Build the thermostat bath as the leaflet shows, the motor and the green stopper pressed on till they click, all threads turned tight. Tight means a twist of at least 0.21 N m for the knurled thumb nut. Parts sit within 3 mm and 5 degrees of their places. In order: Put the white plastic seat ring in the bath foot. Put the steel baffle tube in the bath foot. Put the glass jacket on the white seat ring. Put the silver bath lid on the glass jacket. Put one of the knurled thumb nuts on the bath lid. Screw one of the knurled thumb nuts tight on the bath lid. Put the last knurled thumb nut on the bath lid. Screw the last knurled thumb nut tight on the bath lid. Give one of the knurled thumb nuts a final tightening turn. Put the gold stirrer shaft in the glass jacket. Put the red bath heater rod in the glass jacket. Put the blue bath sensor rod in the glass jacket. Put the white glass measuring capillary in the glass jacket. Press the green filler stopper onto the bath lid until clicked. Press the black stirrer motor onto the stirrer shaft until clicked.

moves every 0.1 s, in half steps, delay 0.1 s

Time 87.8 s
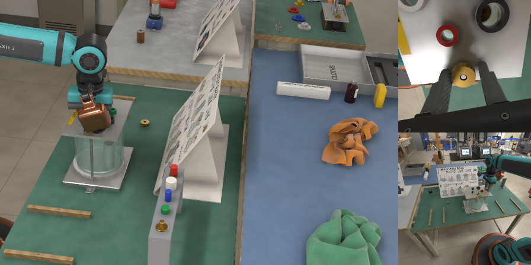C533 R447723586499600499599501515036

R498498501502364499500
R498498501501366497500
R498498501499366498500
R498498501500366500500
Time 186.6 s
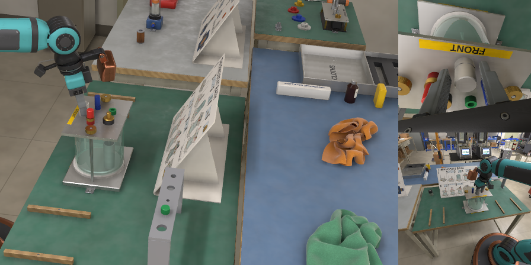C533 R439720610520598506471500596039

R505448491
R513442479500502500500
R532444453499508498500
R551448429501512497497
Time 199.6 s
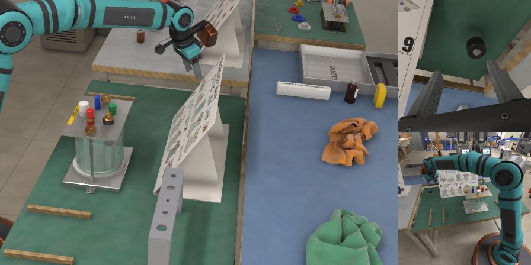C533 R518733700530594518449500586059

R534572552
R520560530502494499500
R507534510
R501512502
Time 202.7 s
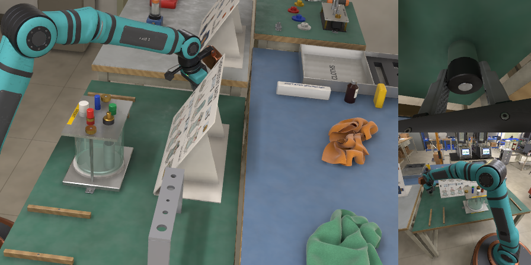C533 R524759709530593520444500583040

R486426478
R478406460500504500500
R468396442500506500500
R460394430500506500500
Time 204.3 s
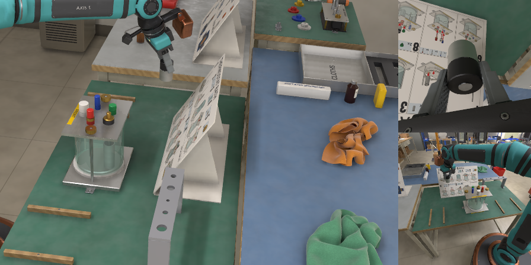C533 R494707659533593515459500591040

R434458387500510500500
R433464385498510501500
R433472385498508501500
R432476383498508501500
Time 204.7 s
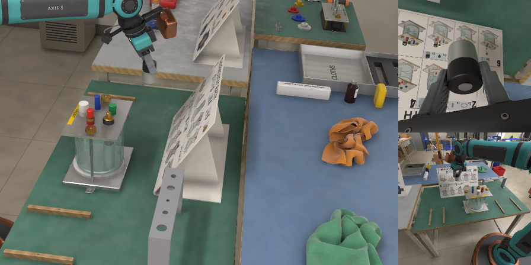C533 R480700637534593513465500594040

R431486384498508501500
R431492384500508500500
R432506388500508500500
R436516393
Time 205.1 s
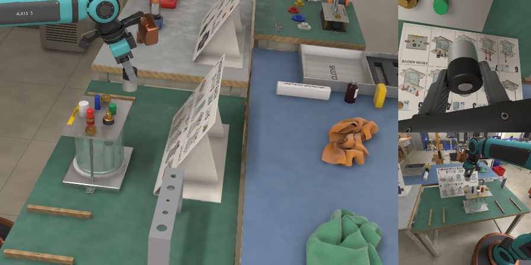C533 R469698620534593511469500595040

R448526414498506501500
R463528438
R478520466
hold
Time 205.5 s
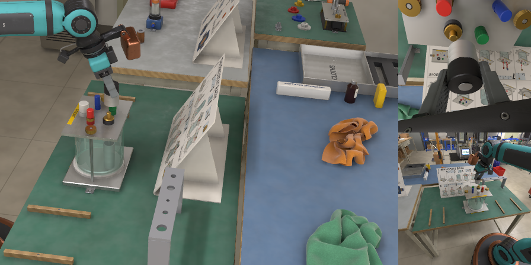C533 R459702603535593510473500596040

R496500495
hold
hold
R497516499
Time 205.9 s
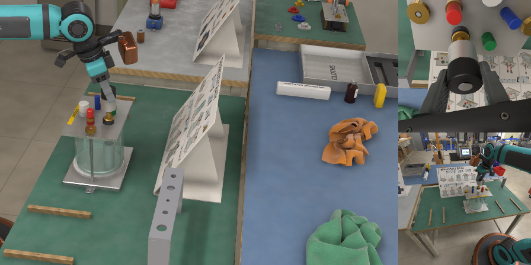C533 R459703602534593509473500596040

R497532499501500497500
R497538499
R497532499
R497526499
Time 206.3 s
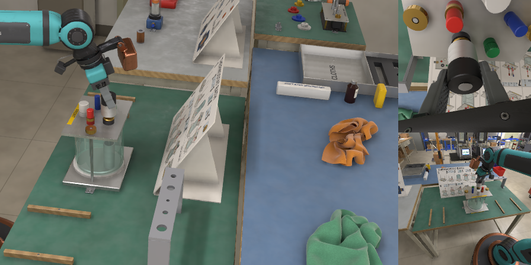C533 R458709602535593510473500596040

R497524499
R497524499
R497526499
R497524499
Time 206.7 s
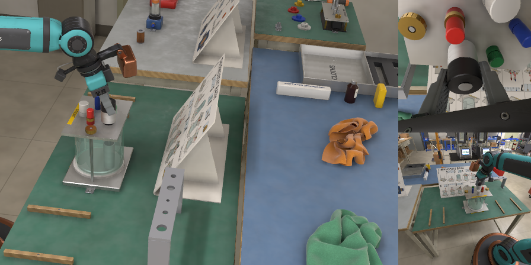C533 R458714602535593510473500596040

R497524499
hold
R499522498
hold
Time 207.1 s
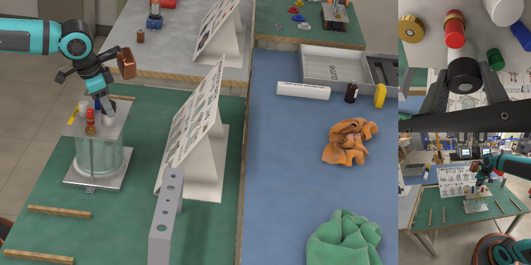C533 R458715602536593510473500596040

hold
R499506498
R499494498
R499492498
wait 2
R499492498498500501513
hold
R497496499
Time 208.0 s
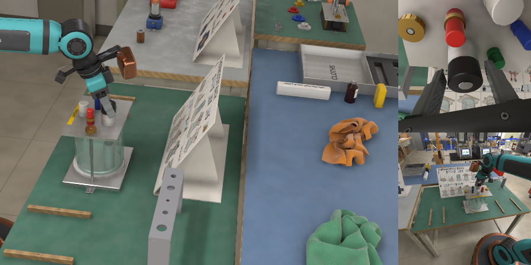C533 R459714602536593510473501596053

hold
R497494499
R497470499
R497444499
R497422499
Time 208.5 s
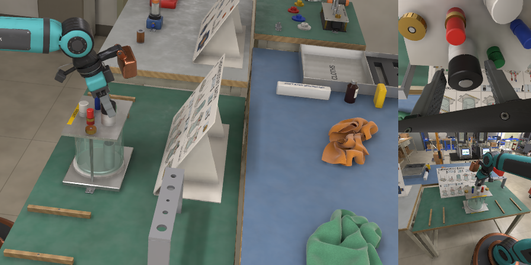C533 R459711602535593509473501596053

R490416498500500500540
R470420492500500500540
R442428484500500500540
R415438477500500500527
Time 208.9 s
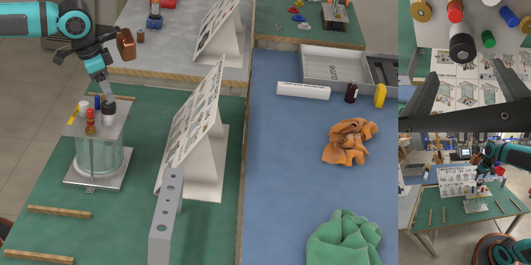C533 R456698601535593509473501596094

R398448473
R393454471
R393456471
R410462475
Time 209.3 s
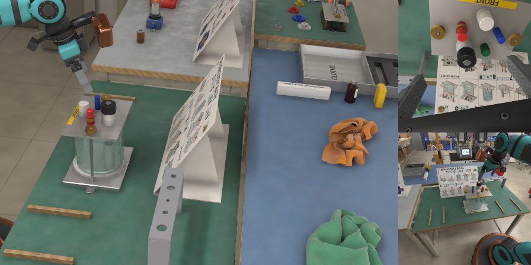C533 R438688597536593509473501596110

R430472481
R460484489
hold
R495498498
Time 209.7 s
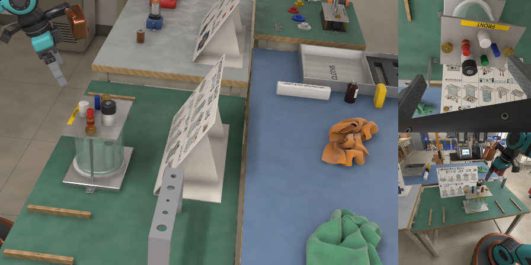C533 R427684594536593509473501596110

hold
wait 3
R501500502
hold
hold
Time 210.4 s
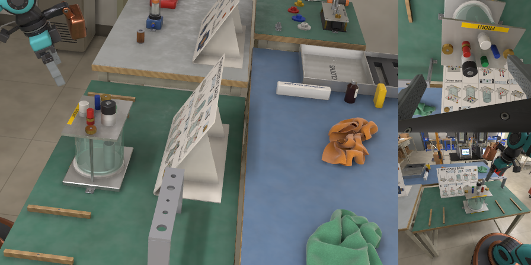C533 R427684594535593509473501596110

hold
hold
hold
hold
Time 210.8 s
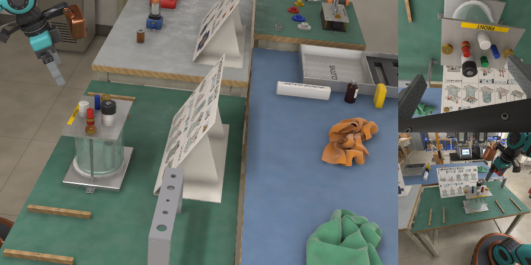C533 R427684594535593509473501596110

hold
hold
hold
hold
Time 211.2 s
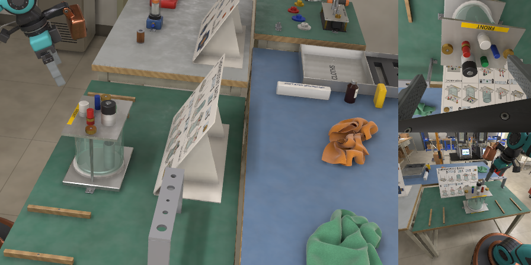C533 R427684594535593509473501596110

done
